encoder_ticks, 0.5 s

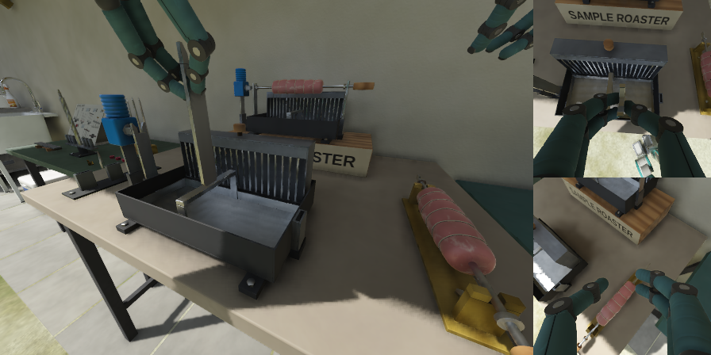R joints 61 83 -20 110 86 -82 112, 520 -325 1124, 54 18 -82, 32 -95 0, 37, tips 0 -28 145, 12 27 147, -12 26 146. L joints 87 61 -52 128 -109 85 -30, 463 94 1069, 52 -22 -82, -41 -91 -2, 0, tips 0 8 143, 12 -8 145, -12 -8 145. Torso joints 471. Base. Head 0 24. Camera 200 0 1056, 91 0 -41, 0 -100 0
2740,2995,1821,3296,3028,1110,3327,37,0,-28,145,12,27,147,-12,26,146,3037,2747,1459,3505,803,3019,1707,0,0,8,143,12,-8,145,-12,-8,145,471,0,0,2048,2047,2321

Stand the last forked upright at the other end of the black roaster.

2740,2996,1821,3297,3028,1110,3328,37,0,-27,145,12,27,147,-12,26,146,3038,2748,1460,3506,804,3019,1708,0,0,-19,126,12,14,133,-12,16,132,471,-24,-62,2048,2048,2320
